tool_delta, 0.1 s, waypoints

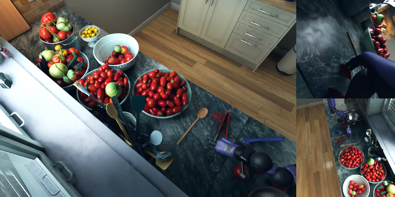R 369 909 221, 15 93 34, -90 -1 43, 88, tips 15 -4 122, 24 98 121, 6 99 123, -8 32 78, -19 32 71. Base. Camera 929, -1 86 50, 100 1 0

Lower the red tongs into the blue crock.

R501500505500500499499t500500500i500500500m500501500r500500500l500500500
